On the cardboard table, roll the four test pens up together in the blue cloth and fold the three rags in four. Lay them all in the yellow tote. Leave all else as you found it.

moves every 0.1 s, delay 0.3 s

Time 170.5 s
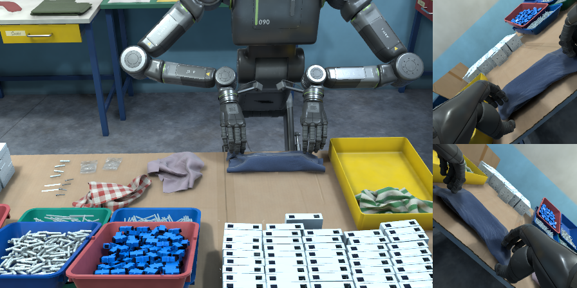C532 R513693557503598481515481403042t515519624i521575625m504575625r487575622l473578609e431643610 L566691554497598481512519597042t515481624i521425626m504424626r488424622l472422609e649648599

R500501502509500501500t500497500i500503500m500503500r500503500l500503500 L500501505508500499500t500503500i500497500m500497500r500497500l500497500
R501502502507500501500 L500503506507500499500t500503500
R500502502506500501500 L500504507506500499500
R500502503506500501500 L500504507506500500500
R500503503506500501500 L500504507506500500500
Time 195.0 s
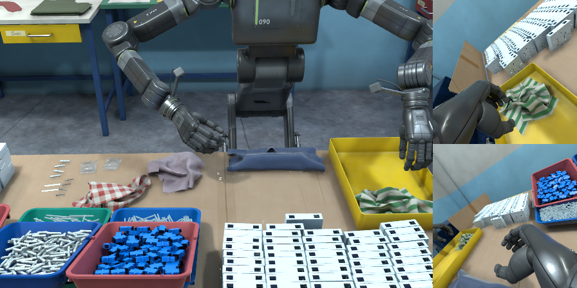C532 R496664525591541501501500400041t515519624i521574625m504574625r487575622l472577610e421632619 L620670500500600500500500600036t515479624i521428626m504428625r488428622l472426610e662620591

hold
hold
hold
hold
R502499502 L502499501
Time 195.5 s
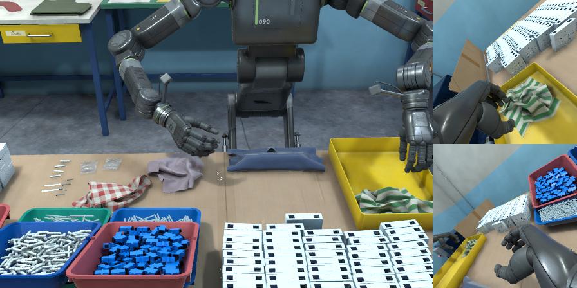C532 R495663523594534501501500400041t515519624i521574625m504574625r487575622l472577610e422635619 L620671500500600500499500600036t515479624i521428626m504428625r488428622l472426610e662621591

hold
hold
hold
L493504498t500503500i500497500m500497500r500496500l500497500
L486509496
L481513495m500497500r500497500
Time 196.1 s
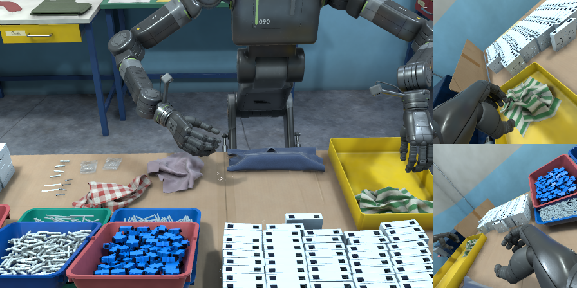C532 R495663524594534501501500400041t515519624i521574625m504574625r487575622l472577610e422635619 L621671500500600500499500600036t515479624i521428626m504428625r488428622l472426610e662621591

L482512495
L482512495
R500498501 L483512496
L485513496
L488512497e491504493
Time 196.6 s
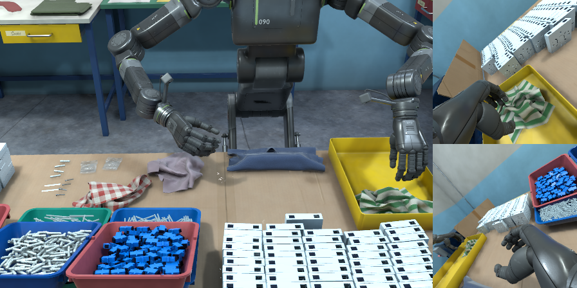C532 R495663524594534501501500400041t515519624i521574625m504574625r487575622l472577610e422635619 L612677497500600500499500600042t515481624i521425626m504425625r487424622l472423610e657624587

L493512498
L497511500500500500500
L499513502
L500512501
L500512501
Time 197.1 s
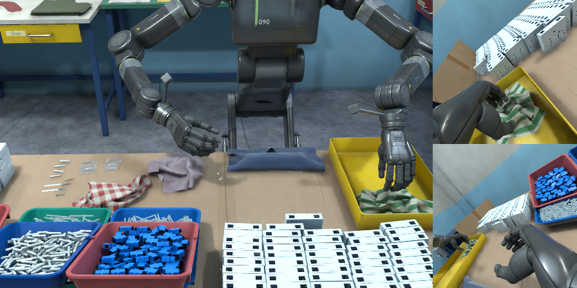C532 R495663524594534501501500400041t515519624i521574625m504574625r487575622l472577610e422635619 L607684496500600500499500600042t515481624i521425626m504425625r487424622l472423610e652627584

L500512501
L500513501
L500512500
L500507501
hold
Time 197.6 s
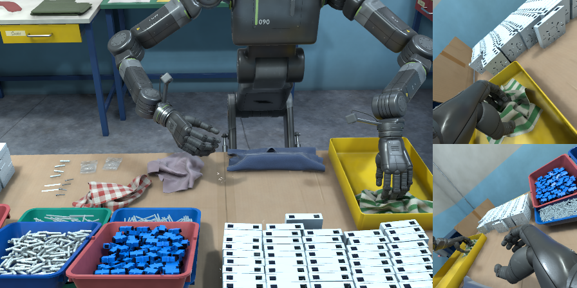C532 R495663524594534501501500400041t515519624i521574625m504574625r487575622l472577610e422635619 L607691496500600500499500600042t515481624i521425626m504425625r487424622l472423610e651630585

hold
hold
Lt500494500i500506500m500505500r500505500l500504500
hold
Li500506500m500505500r500505500l500504500
Lt500495500i500506500m500505500r500505500l500505500
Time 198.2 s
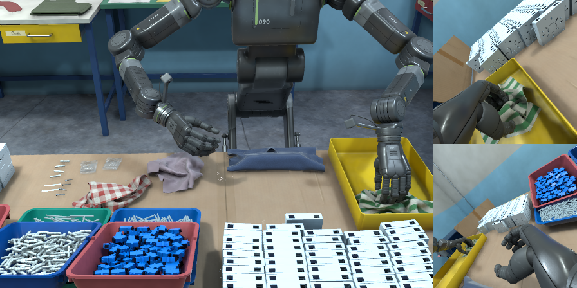C532 R495663524594534501501500400041t515519624i521574625m504574625r487575622l472577610e422635619 L607693496500600500499500600040t515480624i521426626m504426625r487425622l472424610e650631585

Li500506500m500505500r500505500
Lt500496500i500506500m500505500r500505500l501505500
Lt500496500i500506500m500505500r500505500l501506500
Lt500495500i500506500m500505500r500505500l500506500
Li500507500m500505500r500505500l500506500
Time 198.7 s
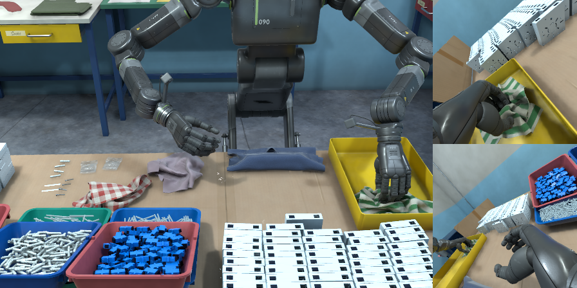C532 R495663524594534501501500400041t515519624i521574625m504574625r487575622l472577610e422635619 L607693496500600500499500600023t515473624i521436626m504434625r488434622l472431610e650631585

Lt500495500i500507500m500505500r500505500l500506500
Lt500495500i500507500m500505500r500505500l500506500
Lt500495500i500507499m500505500r500505500l500506500
Lt500495500i500508498m500505500r500505500l500506500
Lt500494500m500506500r500506500l500506500
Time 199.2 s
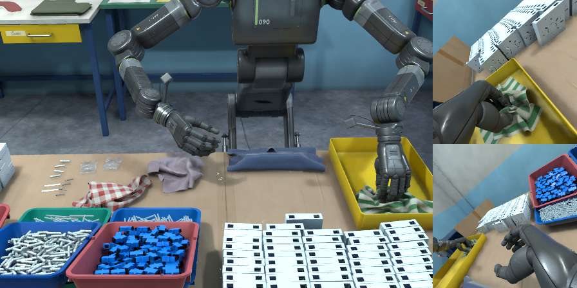C532 R495663524594534501501500400041t515519624i521574625m504574625r487575622l472577610e422635619 L607693496500600500499500600007t515466625i521446626m504442625r487441622l472441610e650631585

Lt500494500m500506500r500506500l500506499
Lt500492500m500506500r500506500l500505499
Lt501492498m500501499r500505500
Lt502485495i499508497m500503498
Lt503478492i498512495m501505497
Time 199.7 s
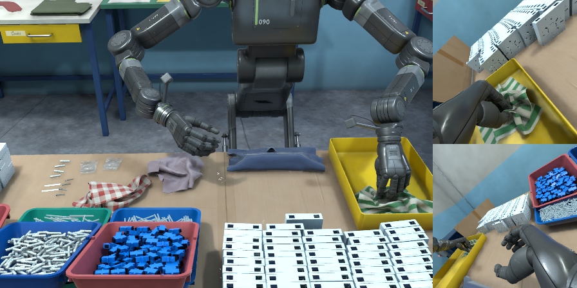C532 R495663524594534501501500400041t515519624i521574625m504574625r487575622l472577610e422635619 L607693496500600500499500600000t514463626i521450626m504450626r487450622l472450609e650631585

Lt503477491i498513494
hold
hold
hold
Li501514495
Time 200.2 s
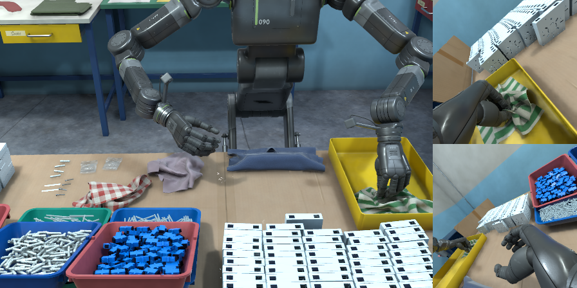C532 R495663524594534501501500400041t515519624i521574625m504574625r487575622l472577610e422635619 L607693496500600500499500600000t513461625i519448626m504450625r487453622l472451609e650631585

hold
hold
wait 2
L501485501498500500500
L502471502497500500500
L503463503497500500500
